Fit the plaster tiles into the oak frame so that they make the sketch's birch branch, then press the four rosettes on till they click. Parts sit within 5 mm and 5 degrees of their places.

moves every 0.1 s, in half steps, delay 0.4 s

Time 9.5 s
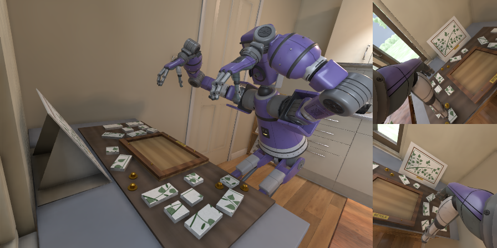C517 R481520479500600500411500454096t515488623i521606624m504606625r487607622e518512552 L535517399500600500589500546096t515512623i521394624m504394625r487393622e610503369

hold
B504498502
B516495506
B531490510
B543486514
B551483518
B553482519
B551483518
B542486514
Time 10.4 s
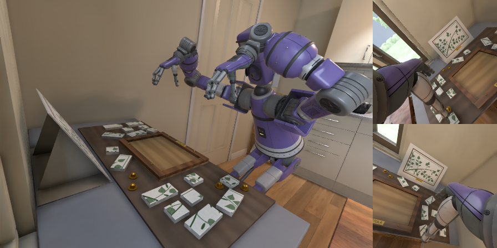C517 R473519475500600500412500452096t515488623i521606624m504606625r487607622e510512550 L528517395500600500588500548096t515512623i521394624m504394625r487393622e605503367

B529490510
B513496505
hold
hold
hold
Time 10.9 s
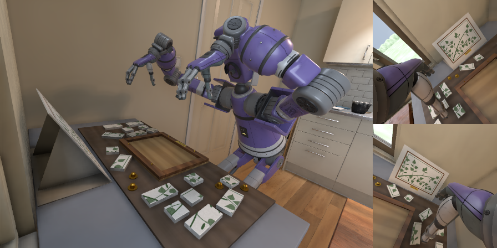C517 R446520460500600500415500447096t515488623i521606624m504606625r487607622e479512537 L506518384500600500585500553096t515512623i521394624m504394625r487393622e586503361

hold
hold
hold
hold
E507508
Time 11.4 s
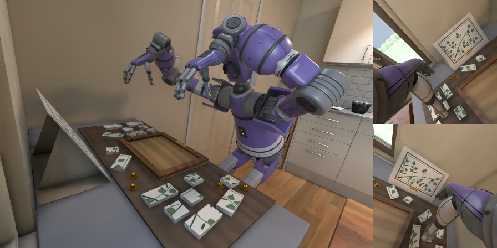C517 R446520459500600500416500446096t515488623i521606624m504606625r487607622e475512535 L506517384500600500584500554096t515512623i521394624m504394625r487393622e584503360

E518521
E524529
E520524
hold
hold
hold
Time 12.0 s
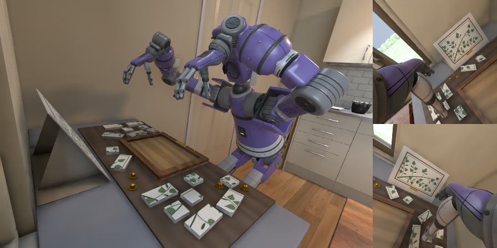C517 R445520459500600500416500446096t515488623i521606624m504606625r487607622e475512535 L506517383500600500584500554096t515512623i521394624m504394625r487393622e583503360

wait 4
Rr500499500
Ri501500500m501500500r500480501
Ri502500500m502500500r501448487
Ri502500500r502438457
Rr502460447
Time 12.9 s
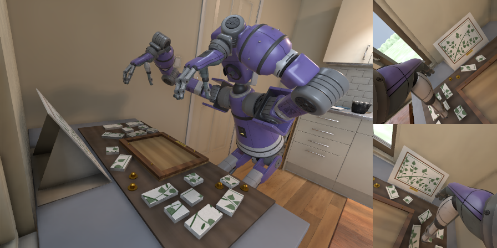C517 R445520459500600500416500446096t515488623i521606624m504606625r487607622e475512535 L506517383500600500584500554096t515512623i521394624m504394625r487393622e583503360

hold
Rr501499488
Rr501500495
Rr500500497
Lr500502500
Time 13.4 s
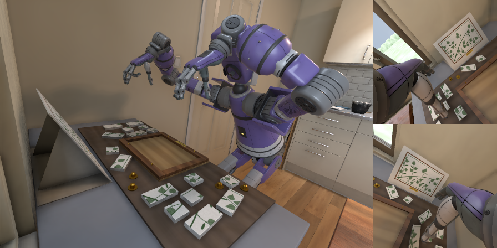C517 R445520459500600500416500446096t515488623i523606624m506606625r489540575e475512535 L506517383500600500584500554096t515512623i521394624m504394625r487393622e583503360

Li501500500m501500500r500520501
Li502500500r501551487
Li502500500m502500500r502562457
Lr502540448
Lr502514464
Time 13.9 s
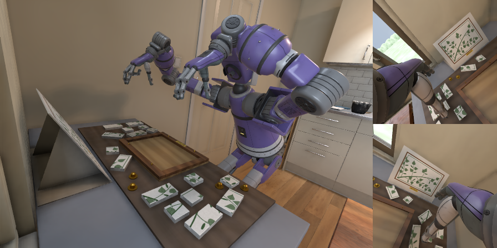C517 R445520459500600500416500446096t515488623i523606624m506606625r490540566e475512535 L506517383500600500584500554096t515512623i521394624m504394625r488395622e583503360

Lr501501485
Lr500500494
R502500497498500499500
R511496483490498494500
R523492465478498486500
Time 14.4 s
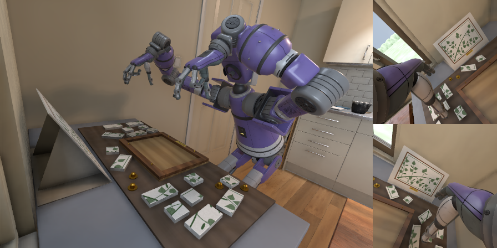C517 R445520459500600500416500446096t515488623i523606624m506606625r490540566e475512535 L506517383500600500584500554096t515512623i523394624m506394625r490460571e583503360

R536486447466496476500
R548478436457496468500
R562462428447496457500
R573448423442498446500
R574432429442498439500
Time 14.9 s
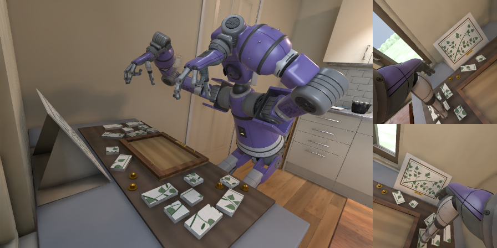C517 R449518453507599489416500445096t515488623i523606624m506606625r490540566e475513534 L506517383500600500584500554096t515512623i523394624m506394625r490460566e583503360

R574418436441500432500e494518487
R566406452443500426500
R558400466448500422500
R543392477451500417500
R530388486455498414500
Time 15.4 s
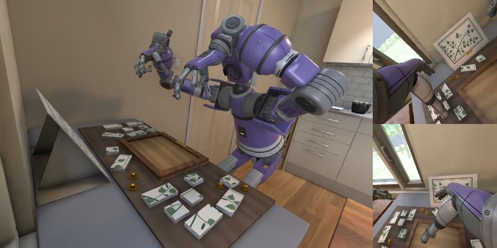C517 R469504432548569446420510441096t515488623i523606624m506606625r490540566e473518530 L506517383500600500584500554096t515512623i523394624m506394625r490460566e583503360

R514386497457496411500
R498388506459496408500e497514493
R479392515463496405500e499506497
R465402521465494406500e500500500
R450410527465492402500
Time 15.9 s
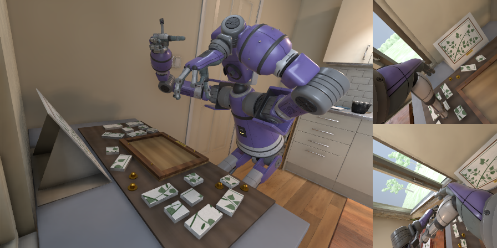C517 R482473424572492431438536431096t515488623i523606624m506606625r490540566e471523526 L506517383500600500584500554096t515512623i523394624m506394625r490460566e584503360

R437428528468490401500
R428444530469490407500
R425460528473490409500
R422476526473488412500
R418490528475490413500e538412560
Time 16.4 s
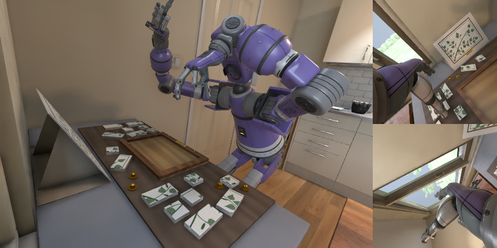C517 R472443430533421449482548414096t515488623i523606624m506606625r490540566e471525526 L506517383500600500584500554096t515512623i523394624m506394625r490460566e583503360

R410506530474490410500e538422548
R402524530473492405500e530444531
R408542525472492402500e515474514
R413558521474492400500e502498504
R425574517472494402500e493514496
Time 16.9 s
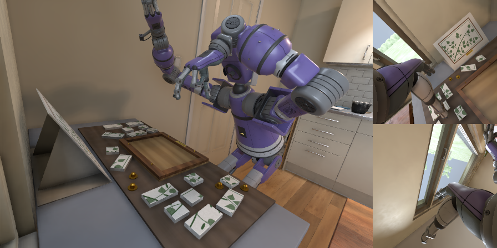C517 R449435438463411472523521405096t515488623i523606624m506606625r490540566e476510537 L506517383500600500584500554096t515512623i523394624m506394625r490460566e583503360

R439586513473496405500e488524490
R455598511474498403500e489522491
R467606510475500401500e496506495
R485608509478504405500
R498612511481508407500
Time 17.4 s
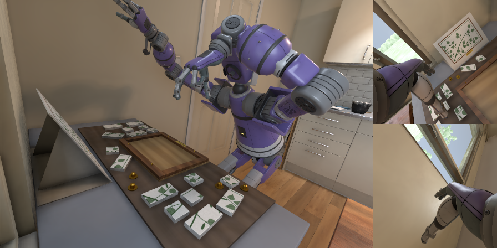C517 R424451445407467485525470408096t515488623i523606624m506606625r490540566e479505540 L506517383500600500584500554096t515512623i523394624m506394625r490460566e583503360

R506590509487508428500
R504544505495504463500
R502510501
hold
hold
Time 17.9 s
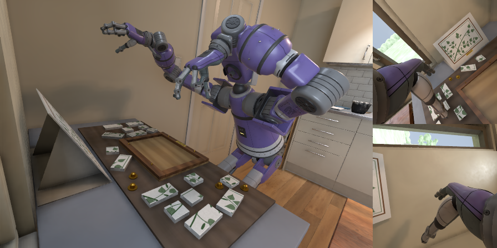C517 R419483448413548486484446417096t515488623i523606624m506606625r490540566e478508539 L506517383500600500584500554096t515512623i523394624m506394625r490460566e583503360

hold
R516544508495508463500
R535588515491516428500e502496501
R551604521494520413500
R560594524498520418500
R564580526502520426500
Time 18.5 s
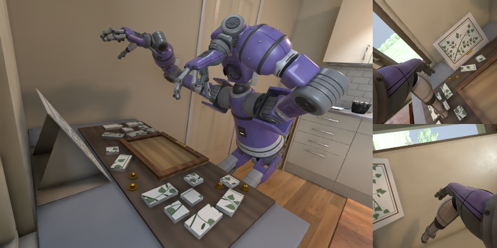C517 R419486448418555487478447418096t515488623i523606624m506606625r490540566e478508539 L506517383500600500584500554096t515512623i523394624m506394625r490460566e583503360

R563564528506520435500
R556548524507516448500
R545536522509514460500t500502501i500494501m500497500
R525530521506508475500t500508501i500489501m500492500e504500509
R508532521t500511501i500486501m500488500
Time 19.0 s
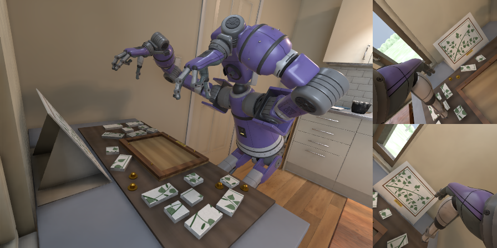C517 R435512454470595493435475428096t515488623i523606624m506606625r490540566e478509539 L506517383500600500584500554096t515512623i523394624m506394625r490460566e583503360

R501548532t500512501i501488500m500488500
R498566544t500512500i501489500m500488500
R496582554t500512500i500496500m500488500
R496594562t500505500i500496500m500495500
R499600565t500504500m500496500
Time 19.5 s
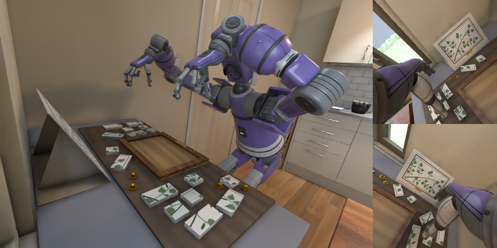C517 R445522461500600500424500435086t515495624i523594626m506598625r490540566e478510542 L506517383500600500584500554096t515512623i523394624m506394625r490460566e583503360

R499598565t500509500i500494500m500496500r500500499
R499598565t500501500i500499500m500498500r501500500
R499600565t500507499i499496499m500495499r500500499
R500596564t500497500i500502500m501501500r500500501
R499588561t500498500i500502500r499500500
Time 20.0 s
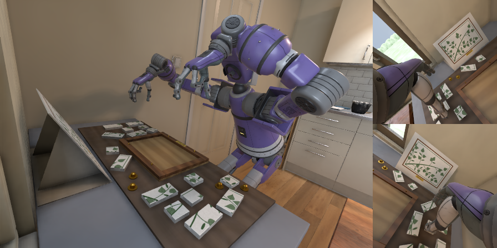C517 R445545475500600500424500435060t515509625i524584626m506584625r490540566e485522559 L506517384500600500584500554096t515512623i523394624m506394625r490460566e583503360

R497562553
R499540542m500501500
R500540531r501500500
R499542521
R499536513
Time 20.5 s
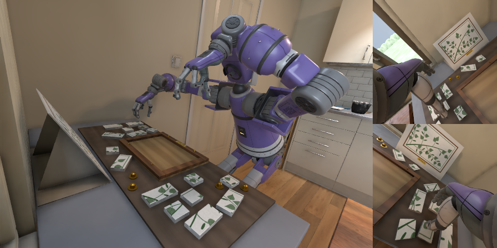C517 R444571492500600500424500434054t515513624i524582625m507582625r490540566e499529574 L506517383500600500584500554096t515512623i523394624m506394625r490460566e584503360

R500524507
hold
hold
R500500500
hold
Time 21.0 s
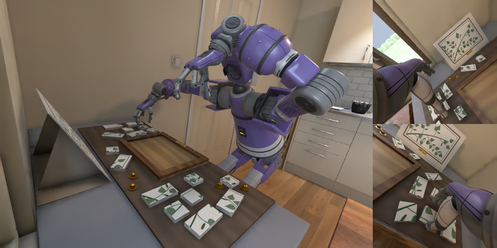C517 R444581500500600500425500434056t515512624i524583625m507583625r490540566e505530578 L506517383500600500584500554096t515512623i523394624m506394625r490460566e583503360

hold
R500502500
R499506502
R497510501
R496512502
R499512502
R499512502
R500512500
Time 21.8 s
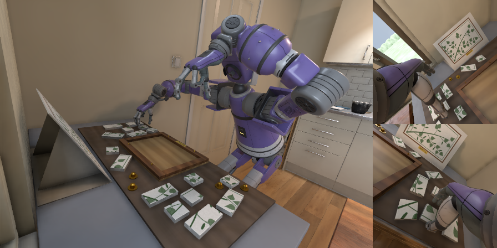C517 R444583501500600500424500434056t515512624i524583625m507583625r490540566e505530578 L506517383500600500584500554096t515512623i523394624m506394625r490460566e583503360

R500510500
R501510498
R500508500
R500506500
R500506500
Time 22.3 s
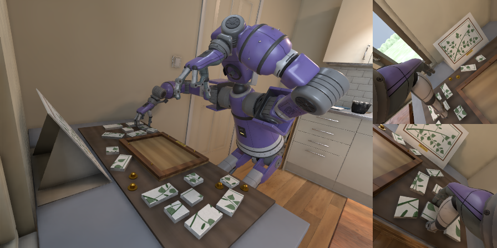C517 R444587501500600500424500435056t515512624i524583625m507583625r490540566e505530578 L506517383500600500584500554096t515512623i523394624m506394625r490460566e583503360

R500506500
R500506500
R500500500
hold
hold
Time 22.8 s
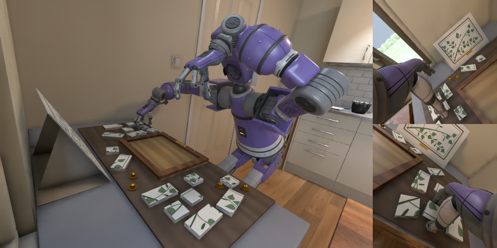C517 R444589501500600500424500434056t515512624i524583625m507583625r490540566e504530578 L506517383500600500584500554096t515512623i523394624m506394625r490460566e583503360

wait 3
R500498500
R500496500502498501500t500503500i500497500m500497500
R500496500t500508500i500492500m500492500
R500498500500500500500t500512500i500488500m500488500
Rt500511500i500488500m500488500
Rt500502500i500500499m500500499
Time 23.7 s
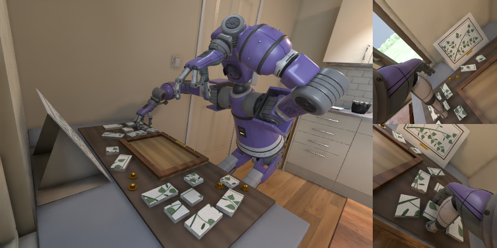C517 R444589501500600500425500434056t515512624i524582625m507583625r490540566e504530578 L506517383500600500584500554096t515512623i523394624m506394625r490460566e583503360

Rt501508498i499500499m499500498r500500498
Rt501514497i499498499m499498498r500500497
Rt501512498i499495500m500496499
R500498500i500493499m500493499r500500497
R500492500r500500497
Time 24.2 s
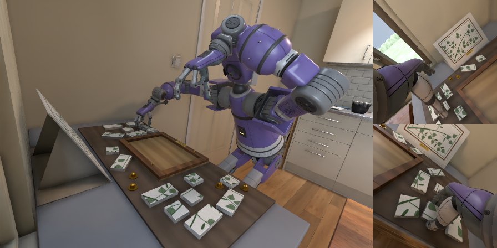C517 R444588501500600500425500434046t515515625i524576625m507576626r490540566e504530578 L506517383500600500584500554096t515512623i523394624m506394625r490460566e583503360

R500486500
R500478500t500512499m500494499r500500497
R500472500
R500474500r500501497
R500480500
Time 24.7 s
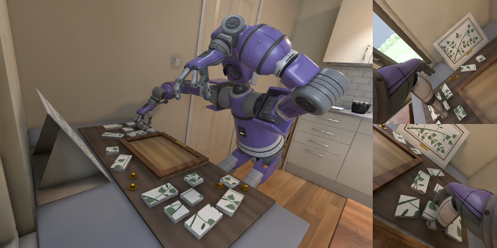C517 R444587501500600500425500434045t515517624i524576625m506576625r490540561e505530578 L506517383500600500584500554096t515512623i523394624m506394625r490460566e583503360

hold
R500496500t501512498r499501499
hold
hold
Rr500501499
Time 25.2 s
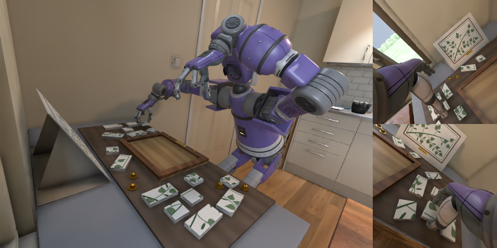C517 R444581501500600500425500434045t515517625i524576625m507576625r490541557e505530578 L506517383500600500584500554096t515512623i523394624m506394625r490460566e583503360

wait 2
R508484488501500498500
R519468474504500498500
R533466455505500496500
R547472437506500494500
R558482421507500493500
R566492412508500491500
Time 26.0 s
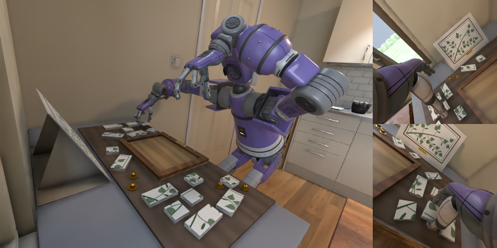C517 R444580500500600500425500434045t515517624i524576625m507576625r490543556e505529578 L506517384500600500584500554096t515512623i523394624m506394625r490460566e583503360

R565500413508500491500
R564504415507500493500e436500426
R557510425507500493500e444496424
R546514439506500494500
R533520455503500495500
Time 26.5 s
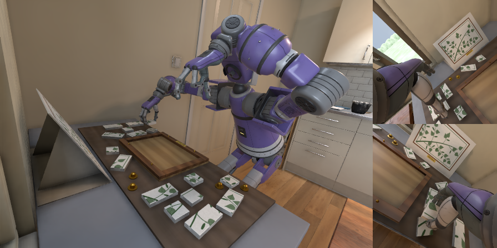C517 R458574483506600506425508434045t515517624i524576625m507576625r490543556e493530569 L506517383500600500584500554096t515512623i523394624m506394625r490460566e583503360

R521522471502500497500
R512516484
R508512491
R503512495
R501518498
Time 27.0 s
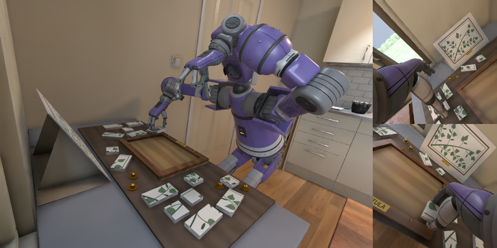C517 R472577465511599512425516435045t515517624i524576625m507576625r490543556e480531551 L506517383500600500584500554096t515512623i523394624m506394625r490460566e584503360

R500520500
R499520502
R499518502
R500514500
R500508500
